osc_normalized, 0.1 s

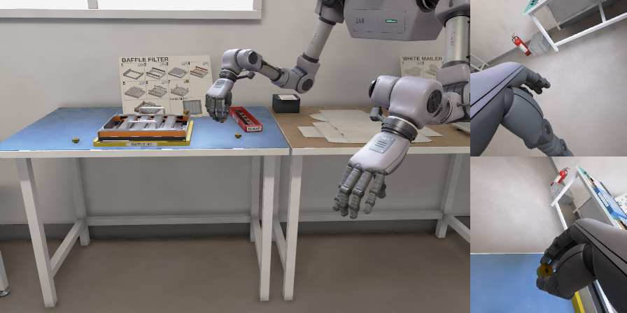R 477 -312 876, -1 0 -100, 92 40 -1, 17, tips 14 29 124, 22 61 126, 5 61 125, -11 54 122, -30 55 109. L 594 425 885, 0 0 -100, -100 0 0, 96, tips 15 12 123, 26 -105 124, 5 -106 125, -16 -106 122, -40 -102 103. Base. Camera 1176 866 1225, -51 -79 -34, -84 54 1

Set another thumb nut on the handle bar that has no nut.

[0.131, -0.068, -0.001, -0.002, 0.006, 0.100, 0.94, 0.000, 0.000, 0.000, 0.000, 0.000, 0.000, 0.000, 0.000, 0.000, 0.000, 0.000, 0.000, 0.000, 0.000, 0.000, 0.000, 0.000, 0.000, 0.000, 0.000, 0.000, -1.00, 0.000, 0.000, 0.000, 0.000, 0.000, 0.000, 0.000, 0.000, 0.000, 0.000, 0.000, 0.000, 0.000, 0.000, 0.000, 0.000, 0.000, 0.000]
